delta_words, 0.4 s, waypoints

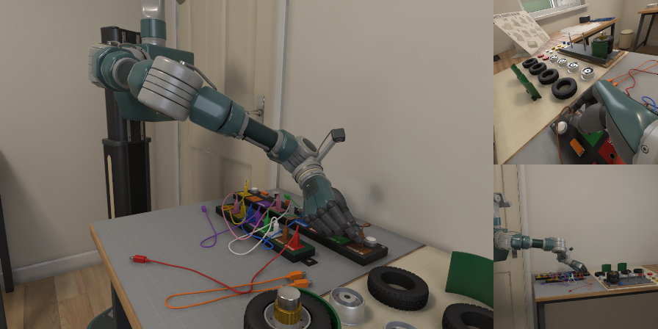R 216 250 545, 66 68 -33, -44 -1 -90, 0, tips 16 38 124, 16 57 126, 7 45 63, -10 43 56, -22 42 51. Base. Camera 293, 1 21 98, 100 -3 0

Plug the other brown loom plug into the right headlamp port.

R down 11 away 2 tipaway 0t503528487i506472486m500500500r500500499l501500500 B500500500
